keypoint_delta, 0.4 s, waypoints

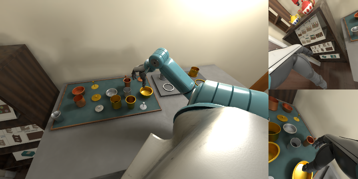R 28 417 484, -1 100 0, -60 0 80, 74, tips 15 2 125, 21 91 126, 4 91 125. L -500 314 -15, 0 100 0, 79 0 -62, 96, tips 15 12 123, 21 -106 124, 4 -106 125. Base. Head -52 45. Camera 1329, 0 71 71, 100 0 0

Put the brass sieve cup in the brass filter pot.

R375494403525499517477499480t500500500i500500500m500500500 L500500500500500500500500500 E500500
